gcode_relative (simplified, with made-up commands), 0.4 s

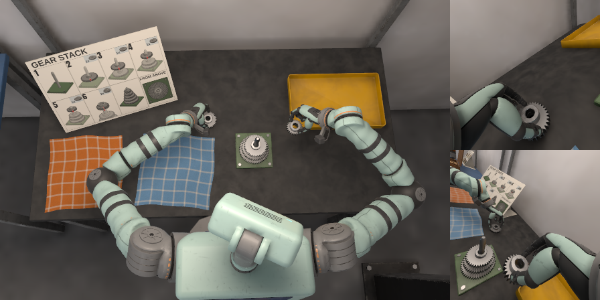R 452 -196 199, -17 29 -94, 87 50 0, 20, tips 13 17 105, 14 62 106, 6 38 53. L 542 88 32, -6 -34 -94, -98 18 0, 29, tips 13 -11 105, 12 -68 106, 6 -37 53. Base. Camera 43 64 1399, 27 -3 -96, -3 -100 2

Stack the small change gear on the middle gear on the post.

T1 G91 G1 X0.0 Y0.0 Z0.0 A0.0 B0.0 C0.0 S5.0
T2 G91 G1 X0.1 Y0.3 Z-8.2 A0.0 B0.0 C0.0 S14.2
T2 M100 (thumb) -1.4 17.4 7.6
T2 M100 (index) -1.4 -15.7 6.6
T2 M100 (middle) 0.0 0.5 4.1
